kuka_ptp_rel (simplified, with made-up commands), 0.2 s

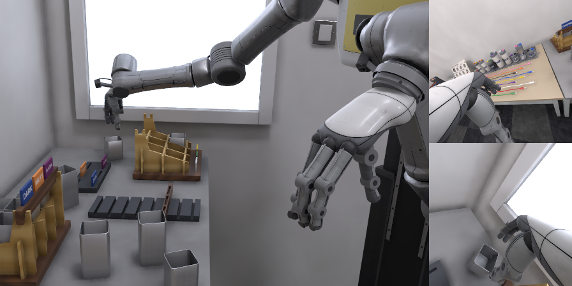R joints 4 48 17 54 10 -64 71, 348 -898 130, 0 0 -100, -10 -99 0, 67, tips 12 9 134, 26 92 135, 7 93 135, -11 43 71. L joints 7 -2 -17 144 -12 -115 10, 446 199 322, 0 0 -100, -100 0 0, 104, tips 9 10 133, 25 -112 135, 6 -113 135, -11 -113 131. Torso joints 874. Base. Camera 852 540 560, -51 -80 -31, -85 53 4

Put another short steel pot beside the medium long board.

R: PTP_REL {A1 1.94, A2 -0.34, A3 -1.14, A4 -4.41, A5 -0.48, A6 2.57, A7 0.56}
R: GRIP(67.6)
L: PTP_REL {A1 -0.03, A2 0.00, A3 -0.01, A4 0.05, A5 -0.01, A6 -0.01, A7 -0.01}
